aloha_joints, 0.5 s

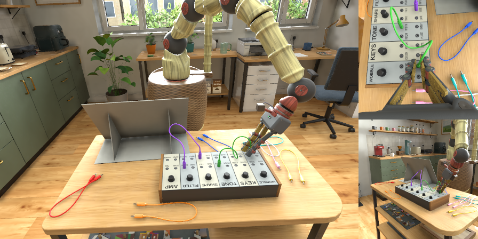R joints -36 43 29 66 -27 64 -37, 586 266 88, -1 -51 -86, -100 0 1, 10. Torso joints 246. Base. Camera 1210 -8 576, -88 1 -48, 3 100 -4
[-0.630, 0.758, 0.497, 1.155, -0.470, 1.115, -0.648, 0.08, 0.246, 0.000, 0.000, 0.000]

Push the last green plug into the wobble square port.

[-0.628, 0.735, 0.508, 1.177, -0.473, 1.096, -0.640, 0.19, 0.246, 0.000, 0.000, 0.000]
